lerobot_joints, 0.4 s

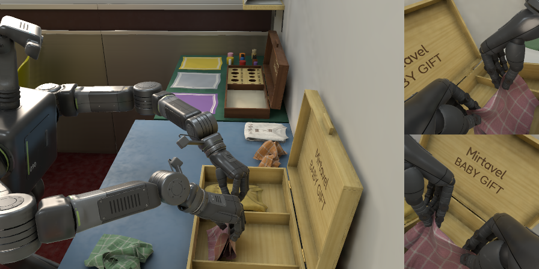R joints 115 47 -108 88 -102 38 -139, 670 -206 914, 17 19 -97, 96 19 21, 0, tips 18 36 125, 22 51 126, 5 49 125, -13 47 122, -27 49 110. L joints 101 8 -87 62 82 -42 28, 671 -110 915, 5 -32 -95, -83 52 -22, 0, tips 18 -45 125, 26 -57 127, 2 -46 125, -13 -47 122, -28 -49 109. Torso joints 180. Base. Camera 672 -944 1561, -8 88 -47, 100 8 -1
{"right_j1.pos": 115.0, "right_j2.pos": 46.7, "right_j3.pos": -107.8, "right_j4.pos": 87.5, "right_j5.pos": -101.9, "right_j6.pos": 38.0, "right_j7.pos": -138.6, "right_grip.pos": 0, "right_thumb_x.pos": 18.0, "right_thumb_y.pos": 36.1, "right_thumb_z.pos": 125.3, "right_index_x.pos": 22.1, "right_index_y.pos": 50.9, "right_index_z.pos": 125.9, "right_middle_x.pos": 5.0, "right_middle_y.pos": 49.2, "right_middle_z.pos": 125.4, "right_ring_x.pos": -12.9, "right_ring_y.pos": 46.7, "right_ring_z.pos": 121.5, "right_little_x.pos": -27.1, "right_little_y.pos": 48.9, "right_little_z.pos": 109.6, "left_j1.pos": 100.7, "left_j2.pos": 8.2, "left_j3.pos": -87.0, "left_j4.pos": 61.6, "left_j5.pos": 81.7, "left_j6.pos": -42.3, "left_j7.pos": 27.9, "left_grip.pos": 0, "left_thumb_x.pos": 18.2, "left_thumb_y.pos": -44.5, "left_thumb_z.pos": 124.6, "left_index_x.pos": 25.9, "left_index_y.pos": -57.0, "left_index_z.pos": 127.4, "left_middle_x.pos": 2.4, "left_middle_y.pos": -46.4, "left_middle_z.pos": 124.8, "left_ring_x.pos": -12.9, "left_ring_y.pos": -47.4, "left_ring_z.pos": 122.1, "left_little_x.pos": -27.8, "left_little_y.pos": -49.4, "left_little_z.pos": 109.5, "t1.pos": 180.0, "forward.pos": 0.0, "left.pos": 0.0, "turn_left.pos": 0.0}

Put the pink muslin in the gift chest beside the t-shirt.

{"right_j1.pos": 110.9, "right_j2.pos": 43.5, "right_j3.pos": -107.3, "right_j4.pos": 80.6, "right_j5.pos": -101.9, "right_j6.pos": 33.2, "right_j7.pos": -141.5, "right_grip.pos": 0, "right_thumb_x.pos": 19.1, "right_thumb_y.pos": 71.9, "right_thumb_z.pos": 107.6, "right_index_x.pos": 18.4, "right_index_y.pos": 29.9, "right_index_z.pos": 115.5, "right_middle_x.pos": 4.6, "right_middle_y.pos": 39.6, "right_middle_z.pos": 119.8, "right_ring_x.pos": -12.8, "right_ring_y.pos": 47.4, "right_ring_z.pos": 121.2, "right_little_x.pos": -27.0, "right_little_y.pos": 48.9, "right_little_z.pos": 109.6, "left_j1.pos": 97.4, "left_j2.pos": 4.6, "left_j3.pos": -84.9, "left_j4.pos": 51.7, "left_j5.pos": 84.0, "left_j6.pos": -39.4, "left_j7.pos": 18.6, "left_grip.pos": 0, "left_thumb_x.pos": 19.6, "left_thumb_y.pos": -75.9, "left_thumb_z.pos": 107.7, "left_index_x.pos": 18.8, "left_index_y.pos": -33.7, "left_index_z.pos": 117.5, "left_middle_x.pos": 4.5, "left_middle_y.pos": -38.8, "left_middle_z.pos": 120.5, "left_ring_x.pos": -12.9, "left_ring_y.pos": -47.4, "left_ring_z.pos": 122.1, "left_little_x.pos": -27.7, "left_little_y.pos": -49.3, "left_little_z.pos": 109.5, "t1.pos": 180.0, "forward.pos": 0.0, "left.pos": 0.0, "turn_left.pos": 0.0}
